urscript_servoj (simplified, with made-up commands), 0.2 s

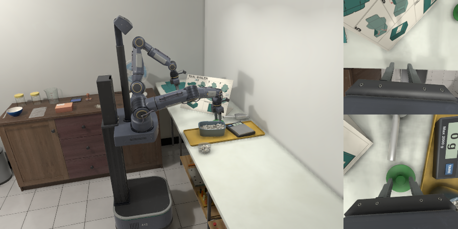R joints -3 78 35 50 -60 68 27, 645 -12 30, 10 3 -99, 23 -97 0, 44. L joints -8 7 -14 120 -25 44 9, 389 279 182, 17 0 -99, 0 -100 0, 36. Torso joints 579. Base. Camera 47 -1743 935, 12 90 -43, 99 -16 -4
right: servoj([-0.0523, 1.3615, 0.6104, 0.8703, -1.0453, 1.1861, 0.4793])
right: rq_move(152)
left: servoj([-0.1329, 0.1156, -0.2436, 2.0934, -0.4347, 0.7630, 0.1509])
left: rq_move(172)
set_torso([0.579])
set_base([0.000, 0.000, 0.0000])

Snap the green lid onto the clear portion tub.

right: servoj([-0.0538, 1.3717, 0.6039, 0.8668, -1.0482, 1.1796, 0.4808])
right: rq_move(159)
set_base([0.000, 0.000, -0.0002])
